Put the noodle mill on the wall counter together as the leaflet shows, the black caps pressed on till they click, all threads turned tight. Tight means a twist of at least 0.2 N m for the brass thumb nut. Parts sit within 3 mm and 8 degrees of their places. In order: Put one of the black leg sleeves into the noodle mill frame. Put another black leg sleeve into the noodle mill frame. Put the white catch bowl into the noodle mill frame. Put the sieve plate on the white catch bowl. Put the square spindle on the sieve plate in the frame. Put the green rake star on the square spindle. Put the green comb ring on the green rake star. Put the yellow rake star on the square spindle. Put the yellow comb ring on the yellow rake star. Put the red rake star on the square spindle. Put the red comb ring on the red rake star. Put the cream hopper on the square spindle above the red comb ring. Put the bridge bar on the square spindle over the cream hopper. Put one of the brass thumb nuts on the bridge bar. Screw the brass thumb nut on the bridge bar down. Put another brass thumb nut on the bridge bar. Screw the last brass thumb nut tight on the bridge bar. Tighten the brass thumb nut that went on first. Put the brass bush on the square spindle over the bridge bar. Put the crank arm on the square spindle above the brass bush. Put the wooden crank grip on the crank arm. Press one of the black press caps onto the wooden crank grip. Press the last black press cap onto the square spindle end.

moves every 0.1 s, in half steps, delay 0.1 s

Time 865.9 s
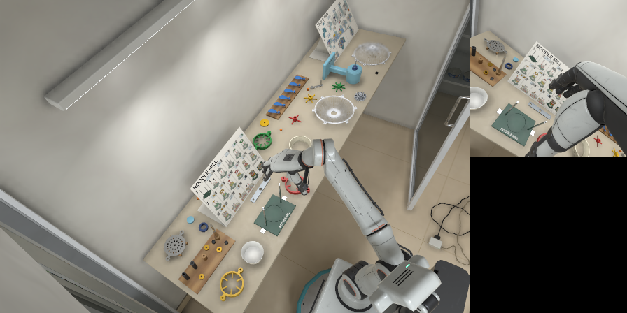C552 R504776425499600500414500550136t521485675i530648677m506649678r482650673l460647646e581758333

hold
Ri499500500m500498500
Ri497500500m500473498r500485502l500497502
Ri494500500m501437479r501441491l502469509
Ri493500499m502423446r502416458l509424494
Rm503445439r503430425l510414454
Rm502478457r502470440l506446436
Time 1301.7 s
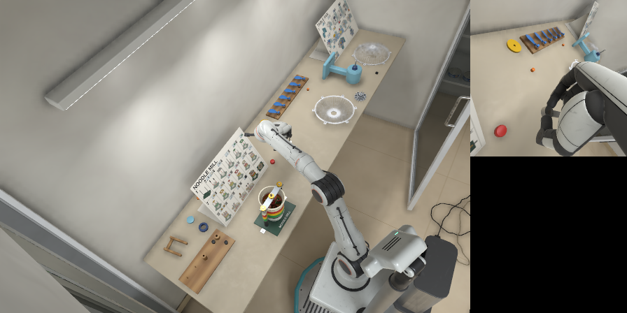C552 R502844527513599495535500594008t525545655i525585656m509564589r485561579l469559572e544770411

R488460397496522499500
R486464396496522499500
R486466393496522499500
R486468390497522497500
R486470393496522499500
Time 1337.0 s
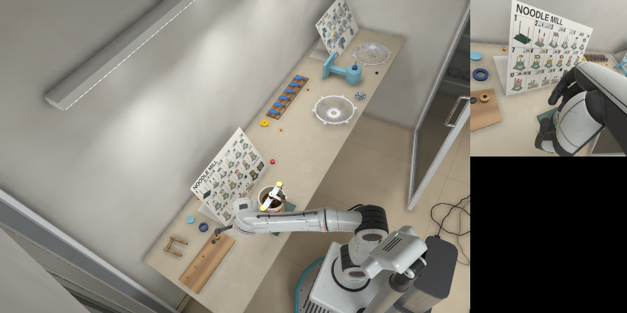C552 R453830411497600499484501599016t524540655i525594657m509562605r486557594l470555584e569756371

R416556486499462501500
R418562493500464503500
R421568499500464503500
R421570505500464503500
R424570507500466503500
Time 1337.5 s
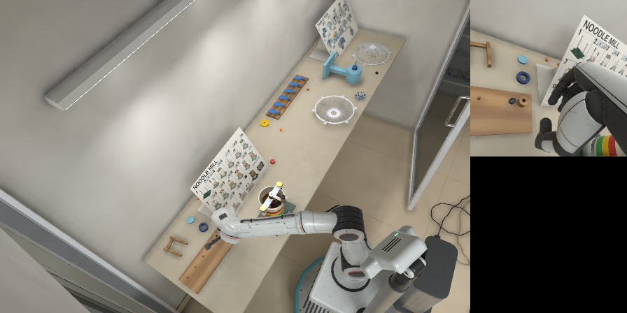C552 R430847408500600498451501587016t524540655i525594657m509562605r486557594l470555584e552758372

R429566507502470504500
R439556506502474504500
R456542505502480504500
R472526503500488503500
R487512502500494503500
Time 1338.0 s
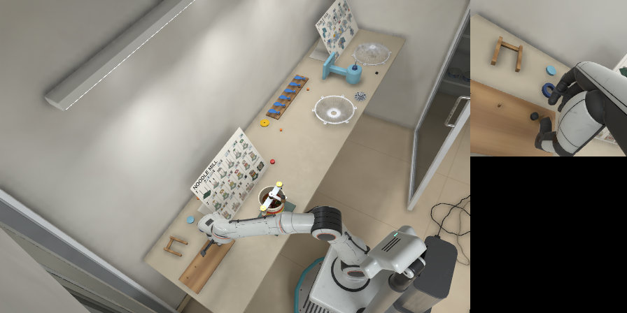C552 R414863409501600500431501573016t524540655i525594657m509562605r486557594l470555584e536763375

hold
hold
hold
hold
hold
R504496501
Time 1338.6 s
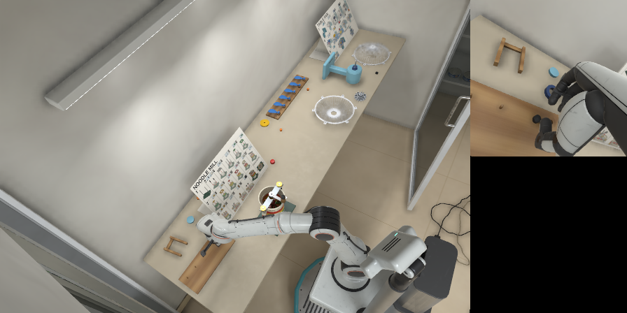C552 R412864409500600500430500571016t524540655i525594657m509562605r486557594l470555584e535763376

hold
hold
hold
R503512500
R503524500
R503538500
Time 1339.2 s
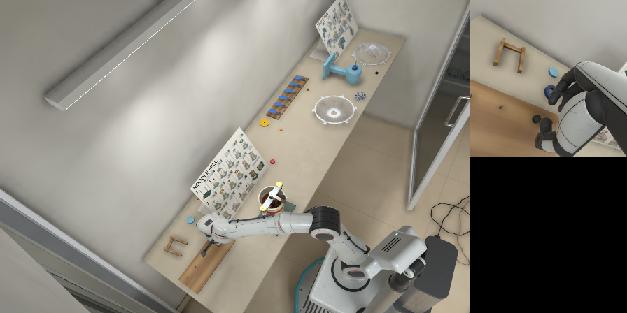C552 R413864409500600500430500572016t524540655i525594657m509562605r486557594l470555584e535763376

R503540500500500503500
R504536501
R504524501
R503512500
hold
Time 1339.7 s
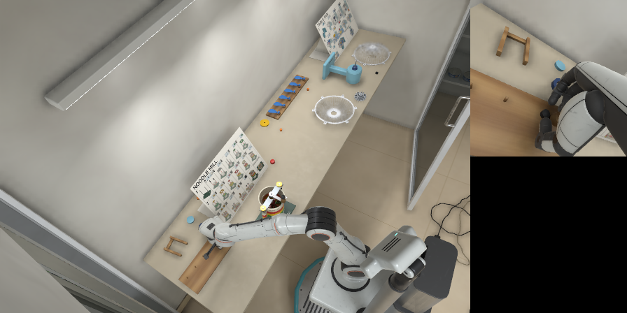C552 R413874409499600500430500572016t524540655i525594657m509562605r486557594l470555584e532765376

hold
Rt500503500i500497500
Rt500505500i500494500
hold
Ri500494500
